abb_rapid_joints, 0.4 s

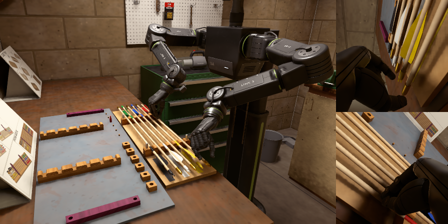R joints 97 4 -119 100 52 -69 111, 486 65 48, 1 0 -100, 100 0 1, 0, tips 13 35 104, 19 40 105, 5 35 102, -9 36 47, -18 35 43. L joints 92 75 -121 118 15 -71 60, 484 436 58, 8 63 -77, -99 -1 -10, 19, tips 12 -17 105, 13 -61 105, 6 -37 59, -8 -34 54, -18 -33 48. Torso joints 779. Base. Camera 867 956 445, -41 -84 -36, -90 43 1
T_ROB_R: MoveAbsJ [97.3,3.7,-119.0,100.1,52.5,-69.2,111.5], vmax, fine, tool0;
T_ROB_R: g_MoveTo 0.0;
T_ROB_R: Set_thumb [13.0,34.6,103.9];
T_ROB_R: Set_index [19.2,39.6,104.7];
T_ROB_R: Set_middle [5.1,35.4,102.0];
T_ROB_R: Set_ring [-8.5,36.2,47.4];
T_ROB_R: Set_little [-18.4,35.4,43.3];
T_ROB_L: MoveAbsJ [91.6,74.9,-121.0,117.6,14.8,-70.8,60.3], vmax, fine, tool0;
T_ROB_L: g_MoveTo 18.8;
T_ROB_L: Set_thumb [11.9,-17.2,104.7];
T_ROB_L: Set_index [12.6,-60.6,105.2];
T_ROB_L: Set_middle [5.8,-36.7,59.3];
T_ROB_L: Set_ring [-7.9,-33.7,53.6];
T_ROB_L: Set_little [-18.0,-32.6,48.1];
Set_torso [778.7];
Set_base [0.0,0.0,0.0];

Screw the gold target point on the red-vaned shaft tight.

T_ROB_R: MoveAbsJ [95.7,3.2,-120.0,98.9,51.4,-68.4,111.9], vmax, fine, tool0;
T_ROB_R: Set_thumb [14.7,53.4,95.8];
T_ROB_R: Set_index [16.6,30.9,101.0];
T_ROB_R: Set_middle [3.7,31.7,100.9];
T_ROB_R: Set_ring [-8.6,36.3,47.1];
T_ROB_R: Set_little [-17.9,34.6,43.9];
T_ROB_L: MoveAbsJ [96.7,76.1,-117.4,113.5,37.7,-67.4,46.9], vmax, fine, tool0;
T_ROB_L: g_MoveTo 25.7;
T_ROB_L: Set_thumb [12.1,-12.9,104.5];
T_ROB_L: Set_index [12.7,-65.2,105.1];
T_ROB_L: Set_middle [4.7,-36.7,62.5];
T_ROB_L: Set_ring [-7.9,-33.8,54.9];
T_ROB_L: Set_little [-17.9,-32.2,48.7];
Set_torso [777.5];
Set_base [0.1,0.2,0.0];
